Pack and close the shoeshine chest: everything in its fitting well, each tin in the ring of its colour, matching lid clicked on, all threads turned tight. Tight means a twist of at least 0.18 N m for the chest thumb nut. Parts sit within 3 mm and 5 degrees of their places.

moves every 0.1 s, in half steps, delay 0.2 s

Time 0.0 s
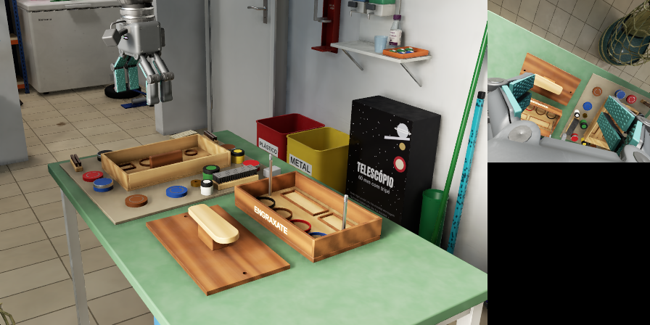C522 R451572520500600500435501576112e359475588

hold
B501500495
B502500481
R500500498 B504500463
R498500494 B506500448
B507500441
B508500440
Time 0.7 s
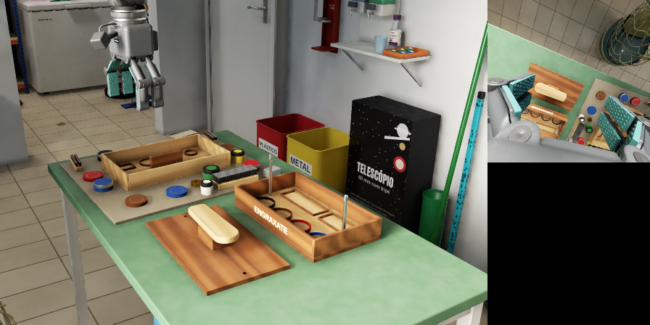C522 R446572499500600500445500583112e362475580

B507500445
B505500456
B503500473
hold
R502498508
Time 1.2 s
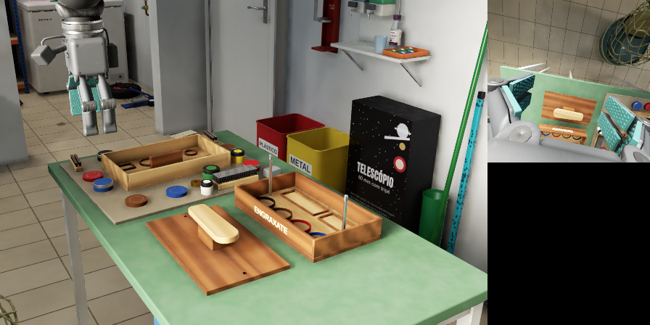C522 R436572475500600500458500591112e366475566

hold
R500500500
hold
hold
hold
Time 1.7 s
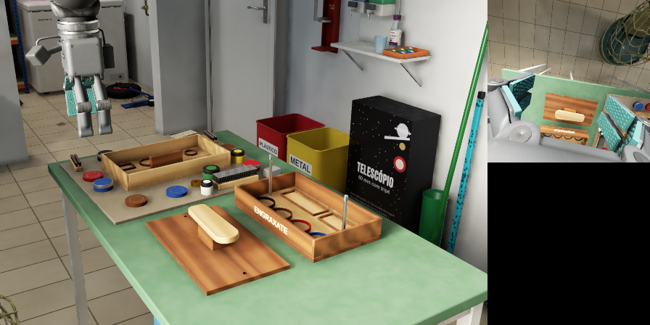C522 R436572475500600500458500591112e366475566

hold
R499504502
R499512504500502502500e501498496
R500520510501502506500e502498489
R499528515500502508500e503496485
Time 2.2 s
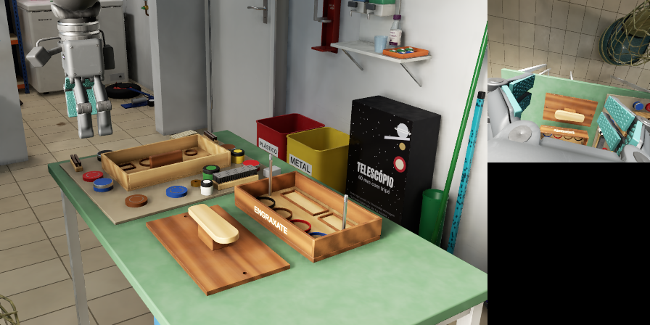C522 R436573476500600500459500591112e366475566

R498536519500504510500e504496483
R497544523500504510500e505494478
R494552528501504512500e504494474
R494556536499504515500e505492470
R494560543499504515500e504492466
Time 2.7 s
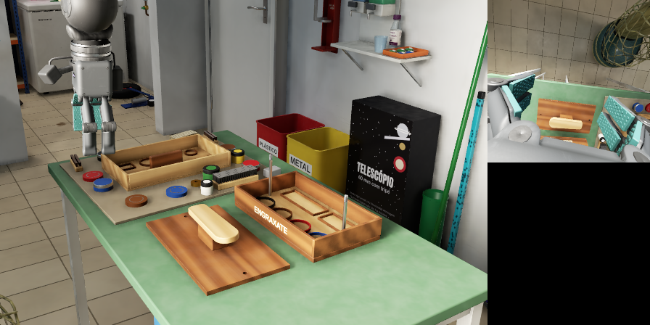C522 R435584481490599500462496592112e367473561

R493562547499504515500e505492462
R492562553497502515500e505492460
R490562560497500513500e504490456
R490562568497500511500e503490454
R489558575496498509500e502492450
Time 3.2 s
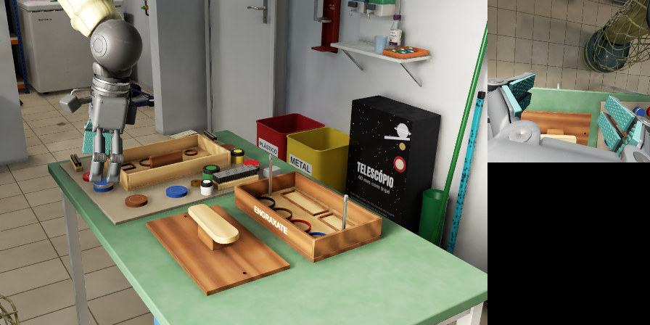C522 R433603497475597498465493593112e369471551

R486552579496496507500e500492449
R485546584495494503500e500492449
R487540590496494501500e499492445
R486534596500494498500e498494443
R485528598501492494500e498494441
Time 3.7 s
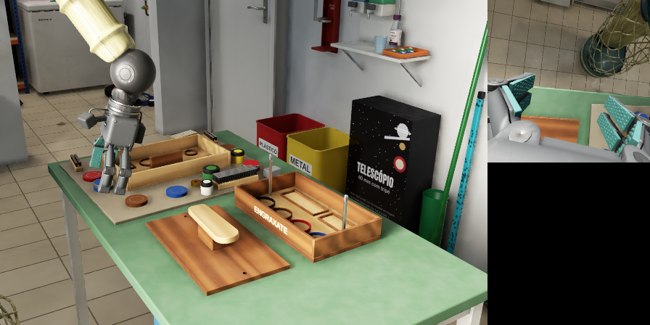C522 R430616518471595492462496592112e369470538

R482520603500492492500e498494441
R478510606502492491500e498498441
R474504603504494491500e500500442
R471500600504496491500e505502443
R468494596504498491500e510504446
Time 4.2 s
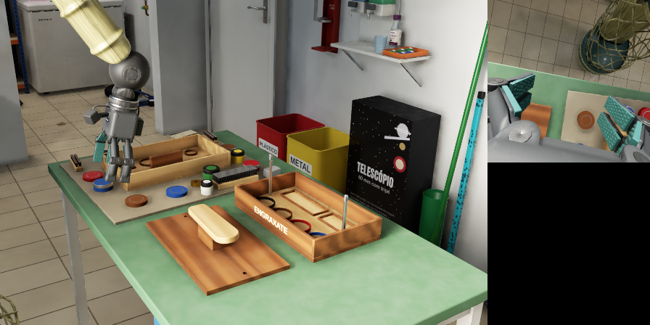C522 R425621547478597490455499589112e369469525

R466492589504498491500e511506450
R468488580504500491500e513508454
R468484572504502493500e514510457
R468482563504502493500e515510459
R470482557504502491500e514512464
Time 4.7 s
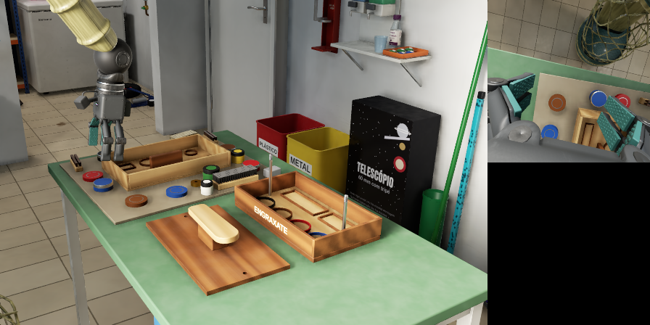C522 R415617572488599493454501589112e371470514

R473480552504502491500e513512468
R476480547506502492500e511510470
R479482542506502492500e510508475
R482482535505502495500e509508477
R484484529505502495500e507508480
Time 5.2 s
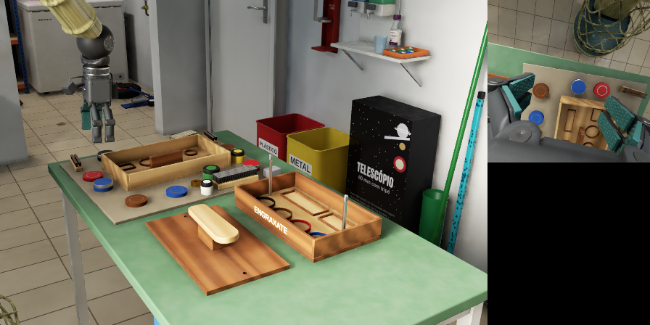C522 R409612585496600496456502590112e374472507

R489486521505502495500e506506482
R490490517e505504486
R495494512502500500500e504504491
R498496507502500500500e503502495
Re501500496
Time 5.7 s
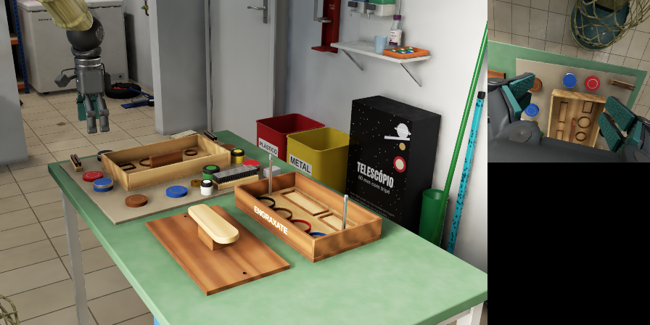C522 R406609590500600499457500590112e375474504

hold
hold
hold
R500514500
R502530501
R505548505
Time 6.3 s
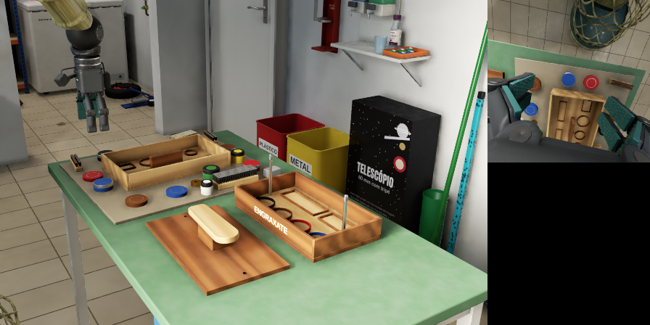C522 R406609590500600500457500590112e376474504

R505564505500500500460e533510550
R505578505500500498460e539516560
R505582505500500498460e539518569
R505574505500500500471
R503558505
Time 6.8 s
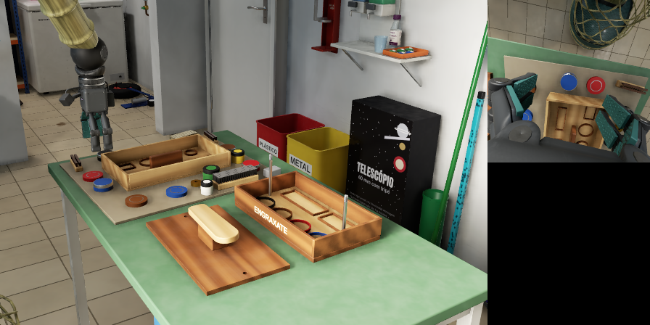C522 R407626591500600500457500590086e385477519

R503540503
R500526502
R500512500
R500504500
hold
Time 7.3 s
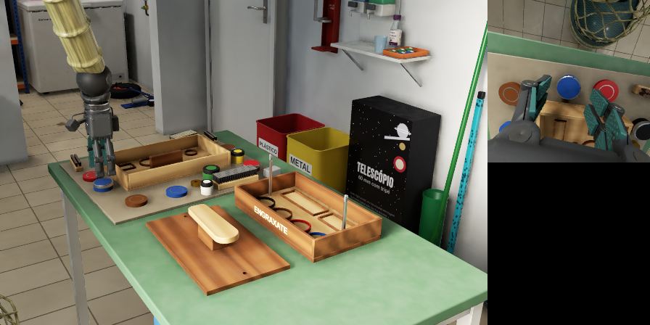C522 R408638592500600500457500590070e390480529

hold
R500512500
R500524498
R500532498
R498534499
R498526500
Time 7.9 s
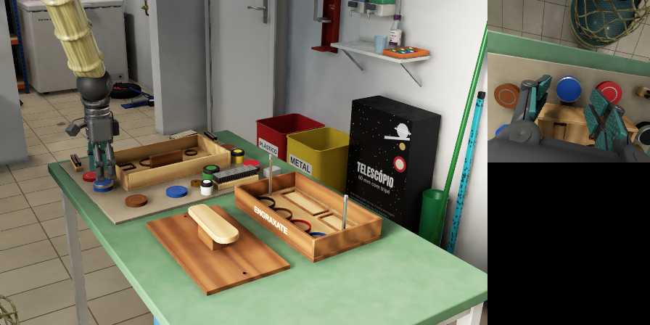C522 R408642592500600500457500590070e391482533

R500516500e506506515
R500508500e504504507
Re500502502
hold
R500500500502500500474
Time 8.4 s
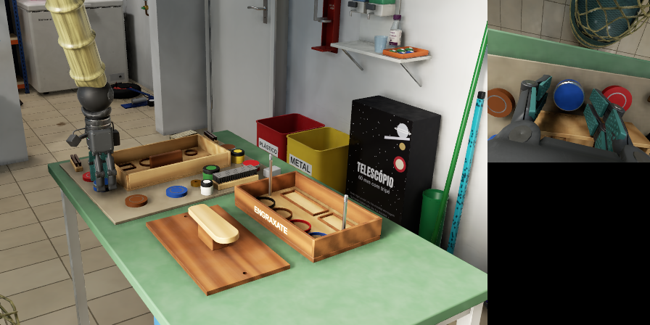C522 R408647592500600500457500590070e393484538

R500500500
hold
hold
hold
R500500500500500500492
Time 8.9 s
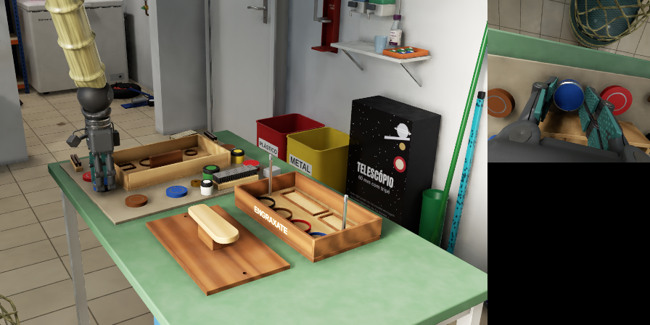C522 R408647592500600501457499590049e393484537

hold
hold
R498482500
R500464500
R503442497e482482441
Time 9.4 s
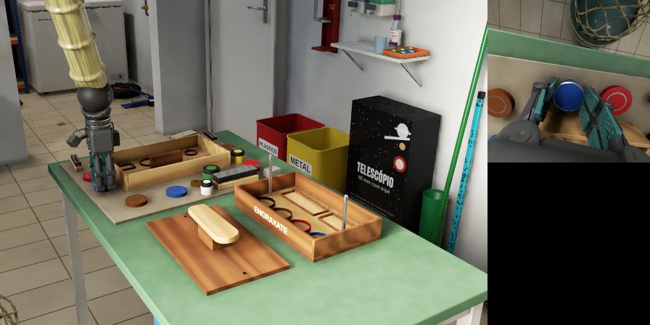C522 R408647592500600500457500590049e392483536

R511428495e481482422
R535434483e491494414
R562450466e504508413
R582468457e515520418
R592480453498498500500e522526429
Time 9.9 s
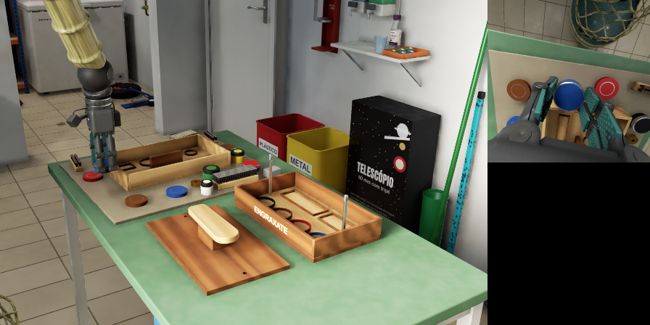C522 R415630588500600501457499590049e389480515

R593490451e525530441
R595494452500498498500e526530446
R595498450500498498500e526530453
R595500450500496498500e525532459
R593502453e526534463
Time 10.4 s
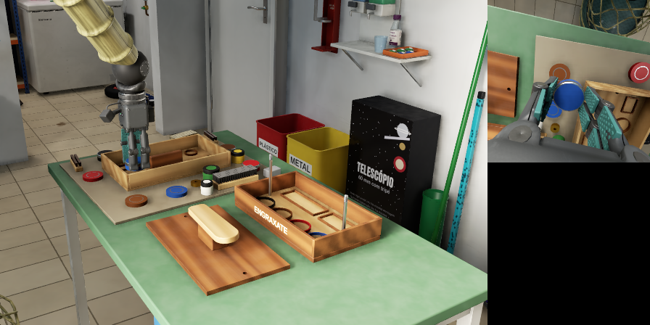C522 R439627576499600501456499590049e396489497

R593502453500496498500e527536467
R595502450e528538471
R597502450500498498500e528538473
R595504452500496498500e529540476
R595504452e529540483
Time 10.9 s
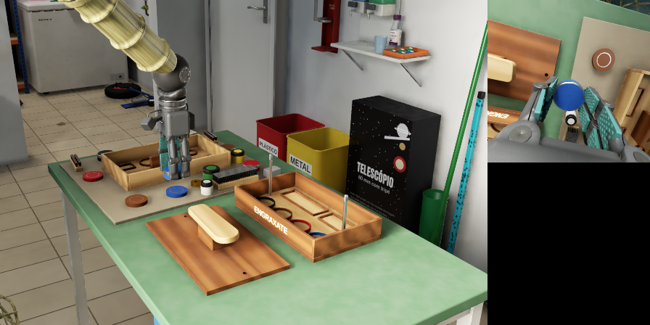C522 R465627562500600501453499588049e404500486

R593504453500498498500e530540487
R596502454500496498500e530542489
R594504455e531542492
R593506453500498498500e533542498
R595504452500496498500e533544500
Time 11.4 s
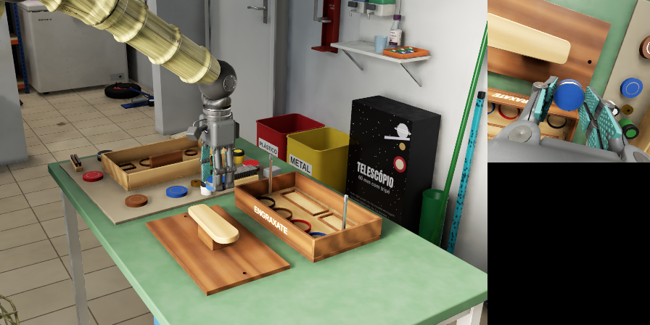C522 R491628548500600501450499587049e412511481

R595504452e534546504
R594506455500498498500e535546510
R594506455500498498500e536548514
R594504455500496498500e537552518
R592504455e539554524
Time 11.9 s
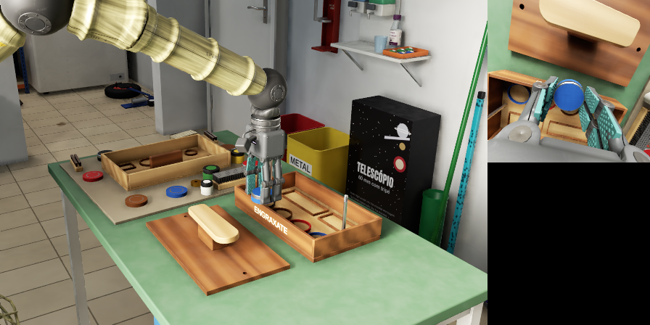C522 R520630533499600501448499585049e422525483

R579506462e535548525
R567504471e528542524
R547500480
R530500489
R514498497
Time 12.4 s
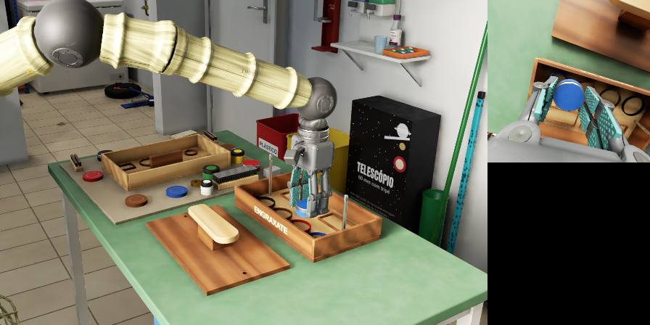C522 R539631522499600500447499585049e430538489

hold
R499498502
hold
R500502502
R500512498
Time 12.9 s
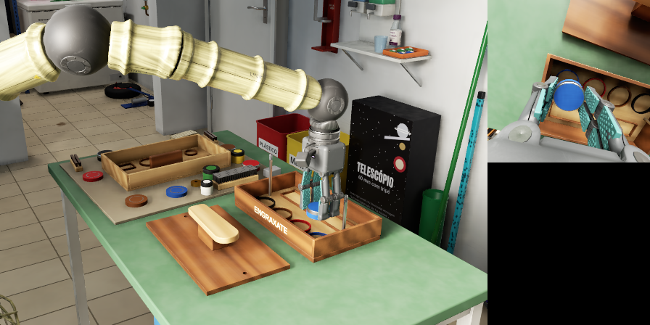C522 R542631521500600500447500585049e431539490

R499526496
R499544494
R499552494
R499546496
R498534500
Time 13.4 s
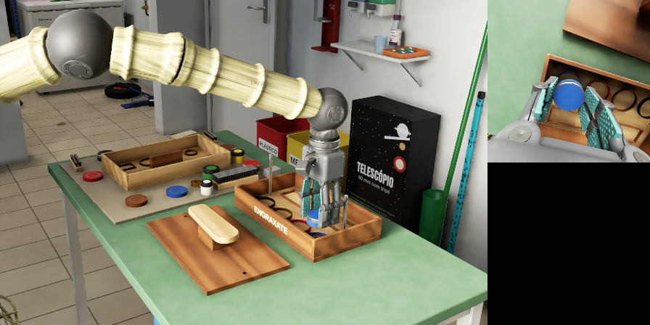C522 R542639520500600500447500585049e433543490

R499520502
R499512502
R498510500
hold
hold
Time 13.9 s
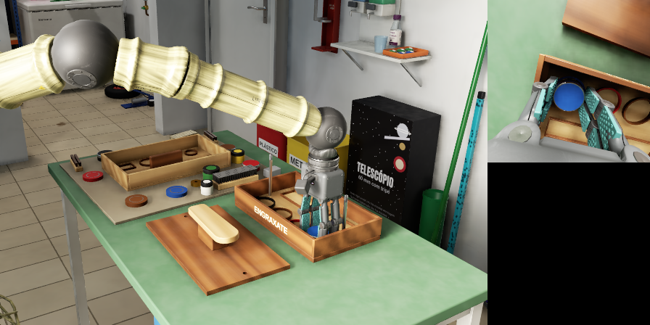C522 R542647520500600500447500585049e434545490

R498498500
hold
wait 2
R500498502500500500510
R500498502500500500507
hold
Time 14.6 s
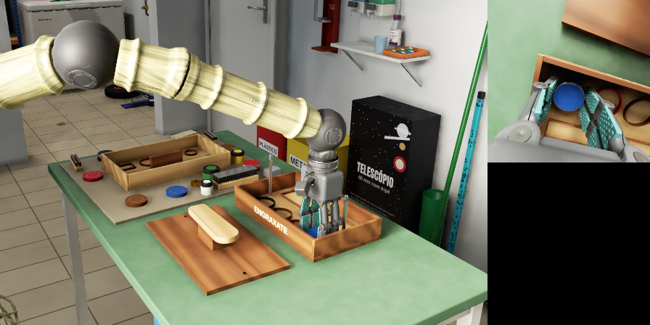C522 R542647520500600500447500585053e434545490

hold
R498500500
hold
R499500502
hold
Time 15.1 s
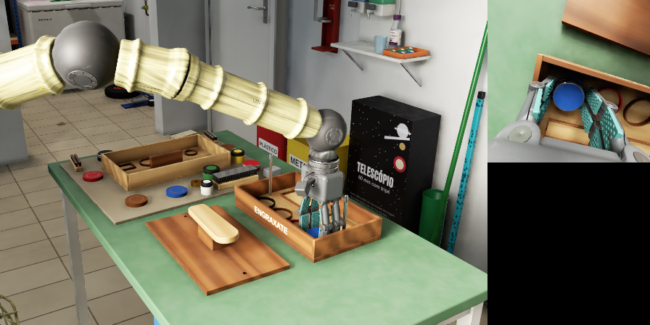C522 R542647520500600500447500585056e434545490

hold
R498498500
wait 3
R499498502
hold
hold
R498498500
hold
R498496500
R499484502
R499468502
R498444500
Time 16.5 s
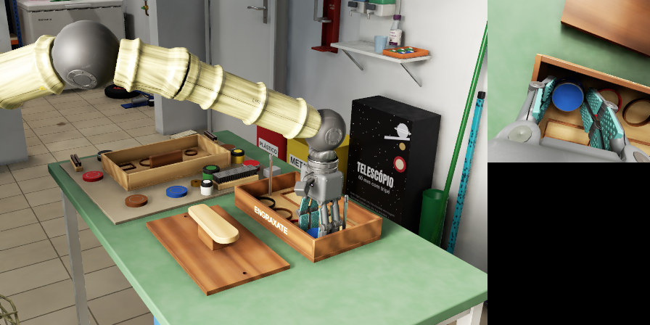C522 R542646520500600500447500585056e433544490

R498422500
R499406502
R499402504e485466497
R494416518
R487434538500500500508
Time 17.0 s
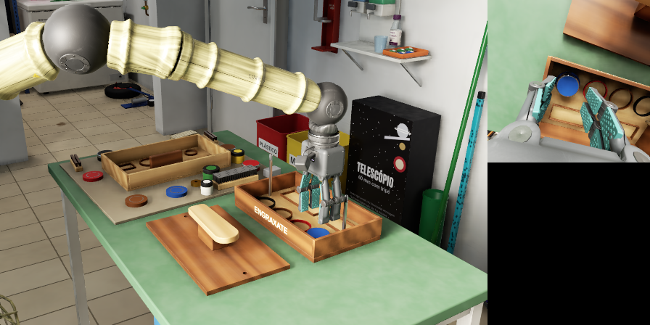C522 R542627520500600500447500585056e430535489

R477454567500498500500
R468472590
R464484599498496500500
R464492599e501480539
R467496601500496502500
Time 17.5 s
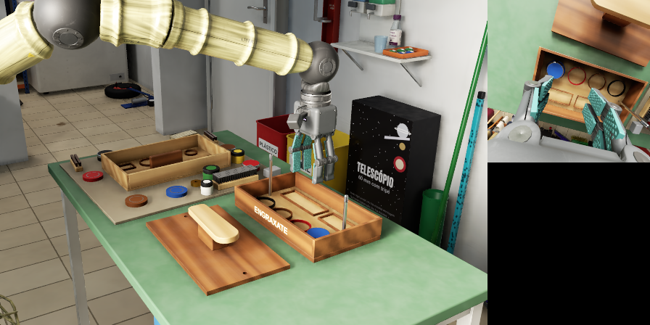C522 R535614539501600500446500584064e427525497

R467500601502496501500
R465500603502496500500
R463500604500494500500
R465502601500494500500e502492549
R465508601500496500500e502496549
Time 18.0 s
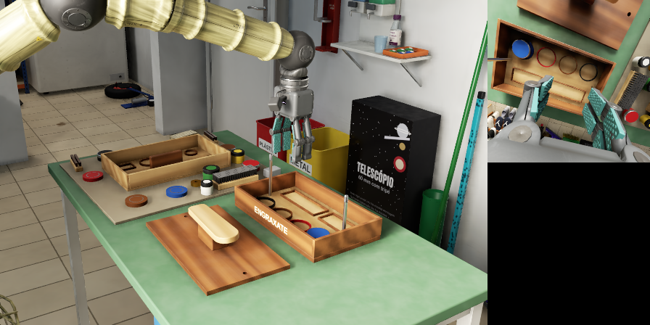C522 R527614564500600500443500582064e426521509

R466510599500496500500
R465508601500494500500
R465510601
R465514601502496500500e503504557
R466520599502496500500e505510556
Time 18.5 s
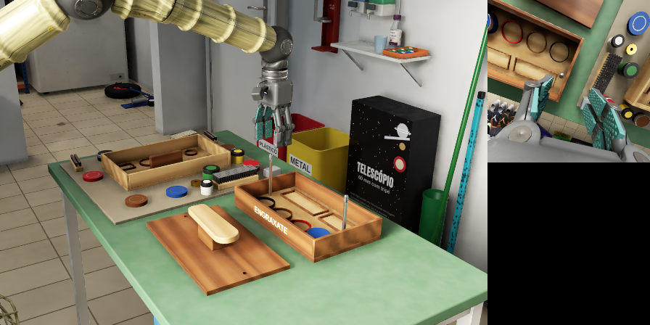C522 R517616595500600499439501579064e426519526

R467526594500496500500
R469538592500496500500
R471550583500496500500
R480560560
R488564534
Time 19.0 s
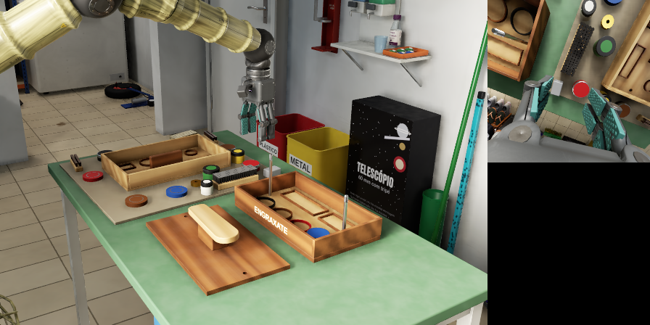C522 R508625620500600499436501577064e427523543

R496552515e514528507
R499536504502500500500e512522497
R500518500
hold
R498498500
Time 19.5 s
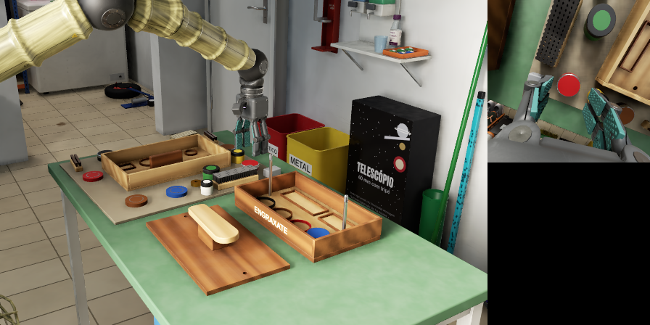C522 R507637625500600500436500576064e430530547

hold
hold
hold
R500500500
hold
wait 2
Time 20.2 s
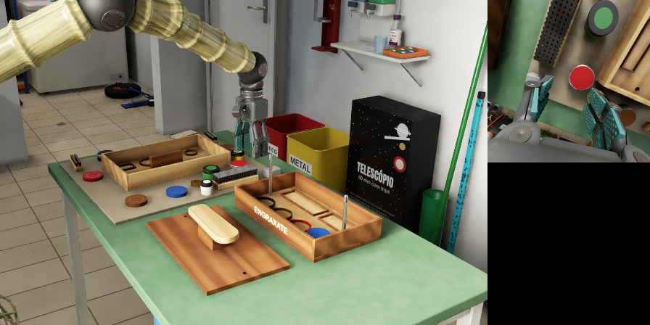C522 R507638625500600500435500576064e430530547

R500492500500504500500
R500486500500510500500
R498486500500516500500
R496488499500518500500
R496492499500518500500
R498494499500516500500
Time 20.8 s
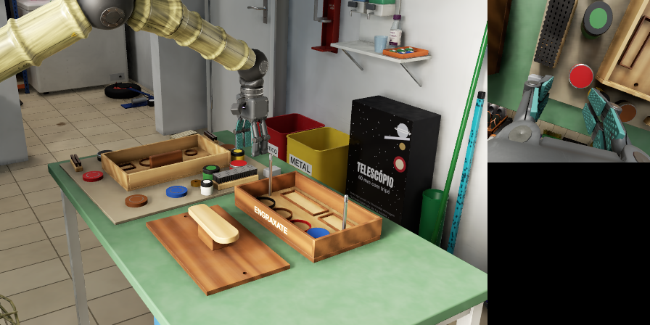C522 R506635625500600500444500583064e429527548

R496494501500514500500
R494496501500514500500
R494496499500516500500
R494498499500518500500
R492498500500520500500
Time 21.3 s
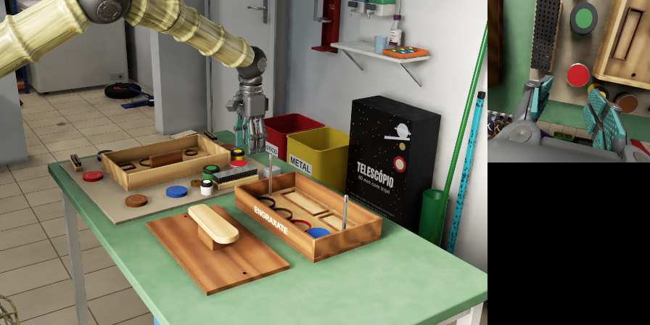C522 R505634625500600500455500589064e427525549

R490498500498522500500
R489496498498526500500
R489498497500532498500
R487500497500534500500e491486504
R485500499500534500491e491488504
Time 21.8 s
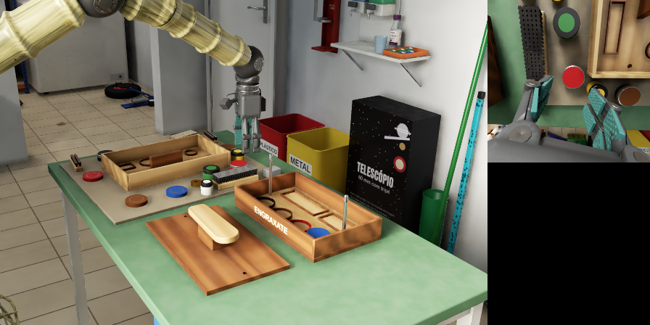C522 R503633624500600500480500598064e424521551

R487500499500530500500
R485500499500526500500
R485500499500518500500
R487502497500510500500
hold
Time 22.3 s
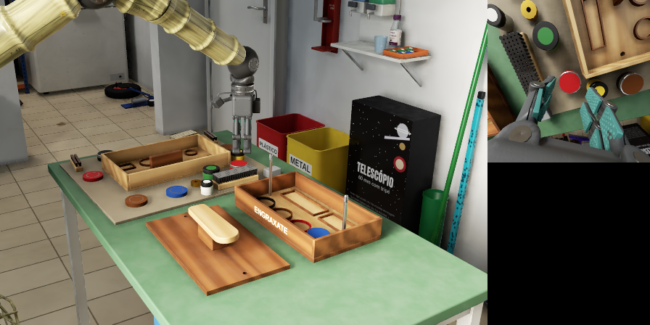C522 R499634624500600500506500600055e422518553

R498500500500502500500
hold
hold
R498494500500504500500
R498488500500510500500
